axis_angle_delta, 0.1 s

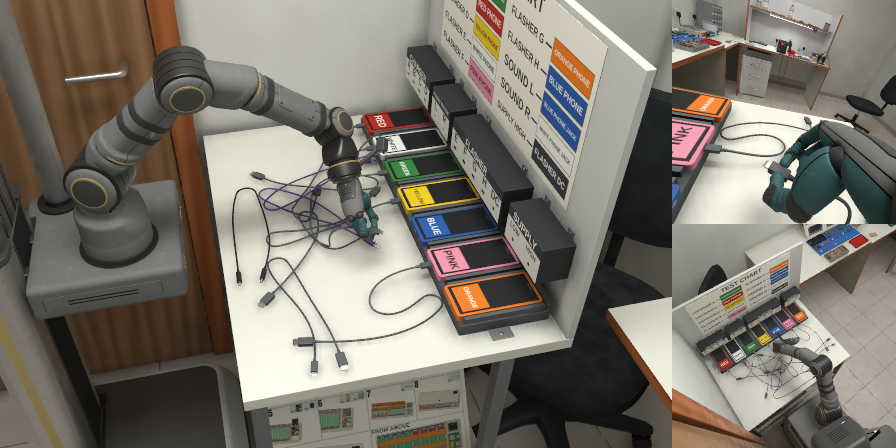R 535 -126 877, 43 -22 -88, -43 -90 2, 3, tips 16 27 90, 15 47 91, 6 38 52. Base. Camera 253 -1092 1760, 16 74 -65, 97 -22 -1

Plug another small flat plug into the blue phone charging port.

position: 2.5 2.4 -1.6; rotation: -0.03 0.02 1.00 14.0; gripper: 0.0; thumb: 0.0 0.7 -0.3; index: 0.1 -0.7 -0.4; middle: 0.0 0.0 0.0
base: 0.0 0.0 0.0
